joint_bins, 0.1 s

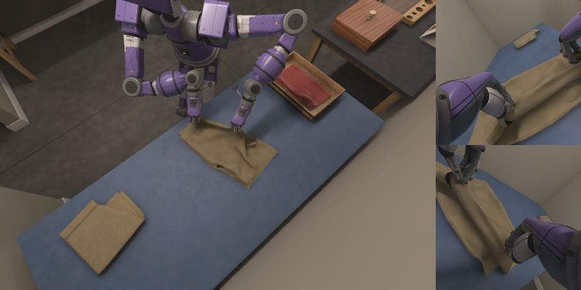R joints 80 -1 -95 115 13 -107 87, 335 144 59, 8 -4 -100, 96 26 7, 0, tips 11 50 120, 22 55 125, 3 59 126, -12 50 122. L joints 83 108 -93 135 26 -20 58, 351 356 93, 14 -3 -99, -97 19 -15, 0, tips 16 -46 122, 21 -56 126, 3 -53 124, -13 -49 122. Torso joints 429. Base. Camera 842 431 1059, -36 -13 -92, -27 96 -3

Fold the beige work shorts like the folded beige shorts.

126 127 126 126 126 129 129 0 128 128 128 128 128 128 128 128 128 128 128 128 139 128 111 125 110 132 138 0 128 128 128 128 128 128 128 128 128 128 128 128 128 128 128 128
